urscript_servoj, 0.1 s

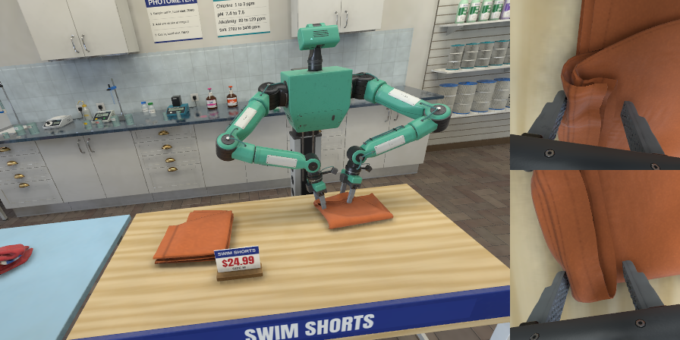R joints 65 39 -99 116 -121 65 -12, 452 -97 33, 7 20 -98, 100 6 8, 62. L joints 75 28 -111 114 59 -60 8, 438 30 36, 7 -21 -98, 100 5 6, 62. Torso joints 708. Base. Camera 1464 -470 741, -90 7 -44, 12 99 -8
servoj([1.1388, 0.6880, -1.7279, 2.0177, -2.1141, 1.1371, -0.2072]) # right
rq_move(111) # right
servoj([1.3044, 0.4915, -1.9294, 1.9933, 1.0368, -1.0409, 0.1351]) # left
rq_move(111) # left
set_torso([0.708])
set_base([0.000, 0.000, 0.0000])

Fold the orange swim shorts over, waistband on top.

servoj([1.1440, 0.6779, -1.7188, 1.9782, -2.0137, 1.1414, -0.2588]) # right
servoj([1.3063, 0.4868, -1.9207, 1.9596, 1.1325, -1.0329, 0.0769]) # left
set_base([0.000, 0.000, -0.0001])
